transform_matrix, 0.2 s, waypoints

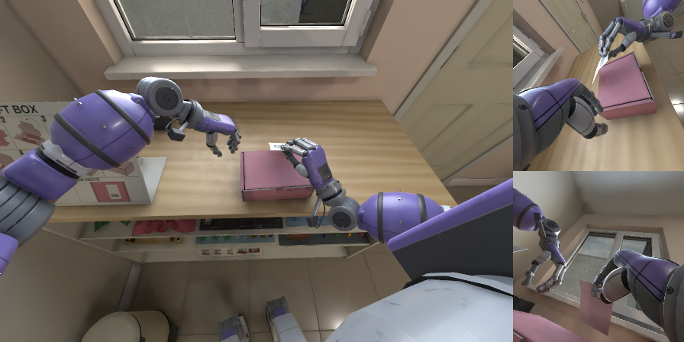R 414 -207 1016, 92 34 -21, 21 2 98, 0, tips 16 40 124, 21 52 125, 4 48 124, -12 47 122. L 485 -49 987, 0 0 -100, -15 99 0, 24, tips 15 -27 124, 21 -66 125, 4 -67 125, -12 -67 122. Base. Head -18 54. Camera 111 -23 1389, 56 -18 -81, -31 -95 0
right matrix: -0.340 0.213 0.916 0.414 0.939 0.019 0.344 -0.207 0.056 0.977 -0.207 1.016; gripper: 0.000; thumb: 0.016 0.040 0.124; index: 0.021 0.052 0.125; middle: 0.004 0.048 0.124; ring: -0.012 0.047 0.122
left matrix: -0.989 -0.147 -0.004 0.485 -0.147 0.989 -0.002 -0.049 0.005 -0.001 -1.000 0.987; gripper: 0.024; thumb: 0.015 -0.027 0.124; index: 0.021 -0.066 0.125; middle: 0.004 -0.067 0.125; ring: -0.012 -0.067 0.122
base: 0.000 0.000 0.000
head: -0.314 0.945

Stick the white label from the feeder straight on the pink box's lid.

right matrix: -0.339 0.234 0.911 0.407 0.938 0.012 0.346 -0.205 0.070 0.972 -0.224 1.000; thumb: 0.018 0.052 0.119; index: 0.020 0.044 0.122; middle: 0.005 0.042 0.121
left thumb: 0.015 -0.027 0.125; middle: 0.004 -0.066 0.125
